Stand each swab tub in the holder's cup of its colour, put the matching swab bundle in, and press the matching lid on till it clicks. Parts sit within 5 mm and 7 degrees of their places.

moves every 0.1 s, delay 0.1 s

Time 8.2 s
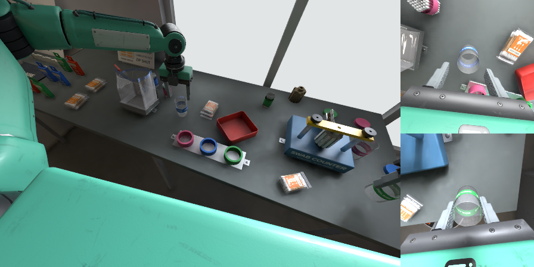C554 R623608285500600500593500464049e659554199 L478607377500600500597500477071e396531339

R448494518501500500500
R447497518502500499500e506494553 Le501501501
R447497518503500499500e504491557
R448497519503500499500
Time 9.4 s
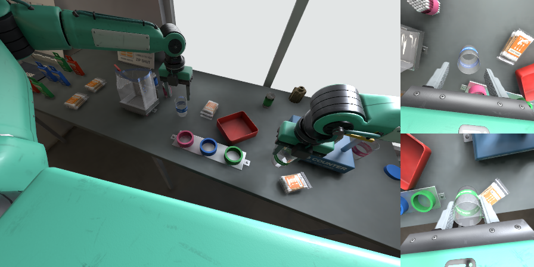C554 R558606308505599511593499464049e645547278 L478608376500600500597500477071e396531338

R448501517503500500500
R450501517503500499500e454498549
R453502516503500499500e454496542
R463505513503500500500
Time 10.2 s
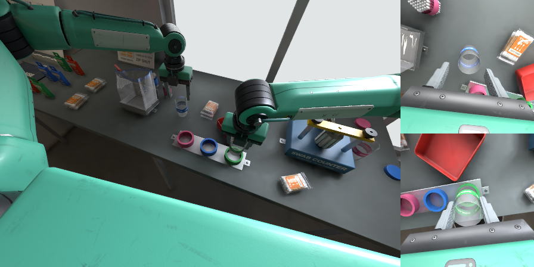C554 R530609318506599516593500463049e619547304 L478608376500600500597500477071e396531338

hold
R500499499
hold
R501499498
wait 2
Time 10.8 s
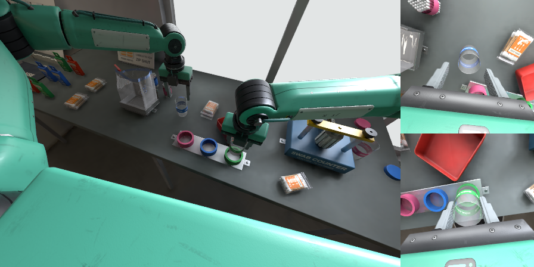C554 R530609318506599516593500463049e620547304 L478608376500600500597500477071e396531338

hold
R500508499
R499516498 L500500499
R499515497 L502505500
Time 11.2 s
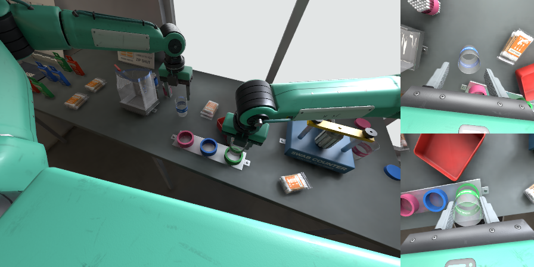C554 R530612318506599516593500463049e619550304 L478608376500600500597500477071e396531338

R499508498 L504511501
R499504497 L504519501e508507506
R499502495 L502524500e508509506
R499502495500499500500 L501524499
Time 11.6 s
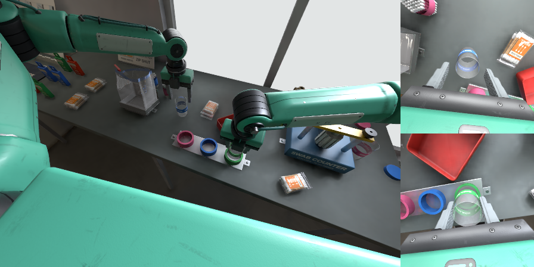C554 R529615317506599516593500463049e619551304 L479614377500600500597500477071e398534340

R499503496498499501500 L500519499500501500489
R500505499494500502500 L500510499
R502508502491500503500 L500504499500500500479
R503510504490500504500
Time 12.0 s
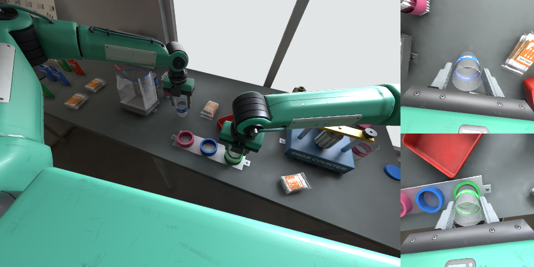C554 R529617316504599510593500464049e620554304 L479621377500600500597500476051e399537341

R503510504491500504500 L501500499
R501507502
R501503500499500501519 L500500499500500500497
R500501499500500500500
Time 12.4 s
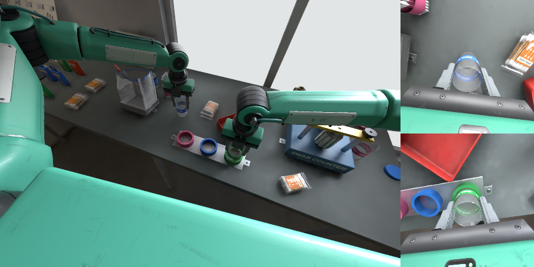C554 R530621318500600500593500464049e622557302 L480621377500600500597500477049e399537341

hold
hold
L500498499
L500490498
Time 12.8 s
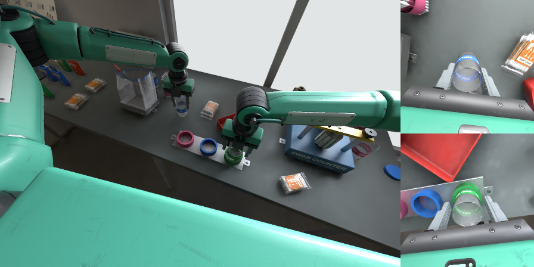C554 R530621318500600500593500464068e621558303 L479621377500600500597500477049e399537341

R500497499 L502480496
R500488499 L508471486
R502478498500501500500 L514469473501500500500e503482497
R508465499500503500500 L520477462502500499500e508483499
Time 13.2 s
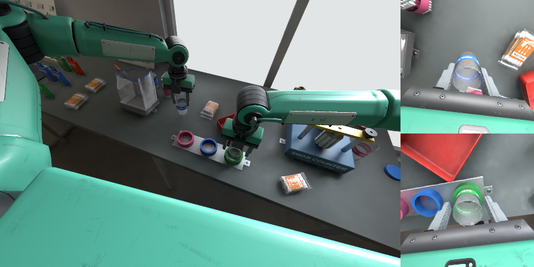C554 R530618318500600500593500464068e622555302 L482613373500600500597500477049e398532339

R516456499500507500500 L524487455504500499500
R527458500500512500500 L526494452505500499500
R537466500500516500500 L527496452505500499500
R543474500500519500500 L527496452504500499500e524489506
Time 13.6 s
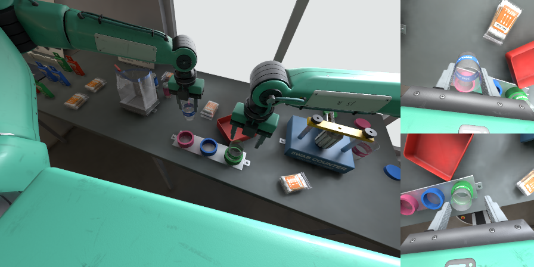C554 R538602319500600500588500452068e631546294 L492608355501600506597500477049e404527341

R544479500500519500500 L527496452504500499500e529488507
R543482500500519500500 L525497453505500499500e532488507
R542482500500519500500 L523499456505500498500e534490506
R542483500500519500500 L518501466504500498500
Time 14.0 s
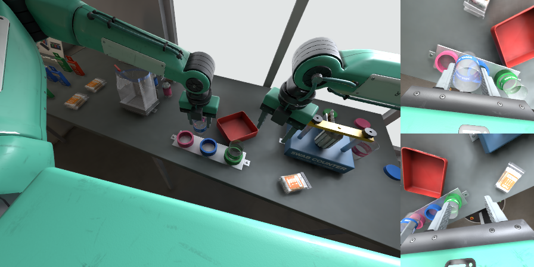C554 R556593319500600500571500430068e643543280 L502607335503599513597501477049e417521343

R542484500500519500500e521493465 L512503478503500499500
R542486500500519499500e519494466 L505503489
R541488500500519499500 L501501496
R541490500500519500500
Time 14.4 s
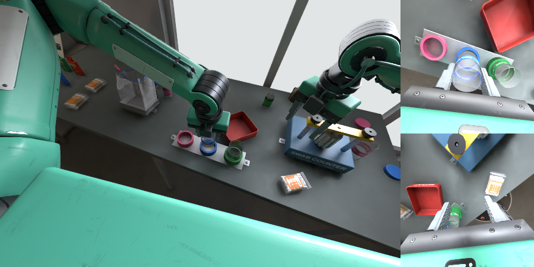C554 R575587320500600500548500413068e651542265 L507608327504598517597501477049e423520344

R541492501500519500500
R542495500500519499500
R542497500500519499500
R542498500500519500500
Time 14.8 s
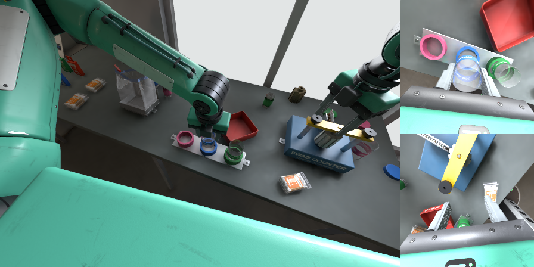C554 R593585321500600500522500402068e657544252 L507608327504599517597500477049e423520344

R541499500500519500500
R541499500500519499500e506503478
R541499501500519499500e504500481
R541499501500519499500
